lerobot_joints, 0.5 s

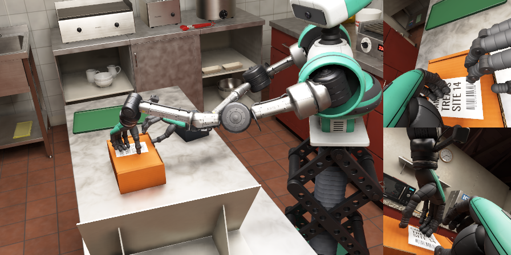R joints 63 5 -86 68 -46 -43 119, 632 172 119, 73 44 -52, 55 9 83, 36, tips 15 21 124, 21 72 125, 4 72 125, -13 73 121, -27 75 110. L joints 72 17 -24 36 49 -77 -32, 678 237 101, -13 0 -99, -83 55 11, 56, tips 15 -11 124, 21 -82 125, 4 -82 124, -12 -83 122, -28 -85 109. Torso joints 304. Base. Camera 147 1417 842, 22 -86 -47, -97 -22 -6
{"right_j1.pos": 63.2, "right_j2.pos": 4.6, "right_j3.pos": -85.6, "right_j4.pos": 68.2, "right_j5.pos": -46.3, "right_j6.pos": -43.2, "right_j7.pos": 119.1, "right_grip.pos": 38, "right_thumb_x.pos": 14.8, "right_thumb_y.pos": 21.2, "right_thumb_z.pos": 124.1, "right_index_x.pos": 20.8, "right_index_y.pos": 72.4, "right_index_z.pos": 125.3, "right_middle_x.pos": 4.0, "right_middle_y.pos": 72.2, "right_middle_z.pos": 125.1, "right_ring_x.pos": -12.5, "right_ring_y.pos": 72.9, "right_ring_z.pos": 121.4, "right_little_x.pos": -27.1, "right_little_y.pos": 75.3, "right_little_z.pos": 109.6, "left_j1.pos": 72.3, "left_j2.pos": 16.6, "left_j3.pos": -24.3, "left_j4.pos": 35.8, "left_j5.pos": 49.1, "left_j6.pos": -77.2, "left_j7.pos": -32.4, "left_grip.pos": 59, "left_thumb_x.pos": 14.9, "left_thumb_y.pos": -10.7, "left_thumb_z.pos": 124.4, "left_index_x.pos": 20.9, "left_index_y.pos": -82.5, "left_index_z.pos": 125.1, "left_middle_x.pos": 4.0, "left_middle_y.pos": -81.8, "left_middle_z.pos": 124.2, "left_ring_x.pos": -12.4, "left_ring_y.pos": -83.3, "left_ring_z.pos": 121.6, "left_little_x.pos": -27.8, "left_little_y.pos": -85.2, "left_little_z.pos": 109.1, "t1.pos": 304.0, "forward.pos": 0.0, "left.pos": 0.0, "turn_left.pos": 0.0}

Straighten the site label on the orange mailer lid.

{"right_j1.pos": 64.9, "right_j2.pos": 6.7, "right_j3.pos": -85.8, "right_j4.pos": 68.9, "right_j5.pos": -44.8, "right_j6.pos": -41.8, "right_j7.pos": 119.7, "right_grip.pos": 50, "right_thumb_x.pos": 14.8, "right_thumb_y.pos": 13.2, "right_thumb_z.pos": 124.1, "right_index_x.pos": 20.8, "right_index_y.pos": 80.4, "right_index_z.pos": 125.3, "right_middle_x.pos": 4.0, "right_middle_y.pos": 80.2, "right_middle_z.pos": 125.1, "right_ring_x.pos": -12.6, "right_ring_y.pos": 80.9, "right_ring_z.pos": 121.4, "right_little_x.pos": -27.1, "right_little_y.pos": 83.3, "right_little_z.pos": 109.5, "left_j1.pos": 74.2, "left_j2.pos": 15.6, "left_j3.pos": -24.9, "left_j4.pos": 31.6, "left_j5.pos": 48.5, "left_j6.pos": -77.6, "left_j7.pos": -32.8, "left_grip.pos": 69, "left_thumb_x.pos": 15.0, "left_thumb_y.pos": -10.7, "left_thumb_z.pos": 124.4, "left_index_x.pos": 20.9, "left_index_y.pos": -82.9, "left_index_z.pos": 125.2, "left_middle_x.pos": 1.0, "left_middle_y.pos": -100.8, "left_middle_z.pos": 127.2, "left_ring_x.pos": -12.5, "left_ring_y.pos": -83.1, "left_ring_z.pos": 121.6, "left_little_x.pos": -27.8, "left_little_y.pos": -85.8, "left_little_z.pos": 109.3, "t1.pos": 303.7, "forward.pos": 0.0, "left.pos": 0.0, "turn_left.pos": 0.0}
